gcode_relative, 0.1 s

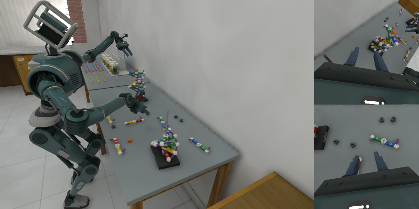R 538 -163 883, 56 45 -70, 63 -78 1, 44. L 479 412 1132, 55 -46 -70, -64 -77 0, 44. Base. Camera 412 -1097 1429, 19 87 -46, 98 -20 4

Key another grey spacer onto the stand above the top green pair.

T1 G91 G1 X8.5 Y25.3 Z-7.8 A0.1 B-0.2 C0.6 S43.9
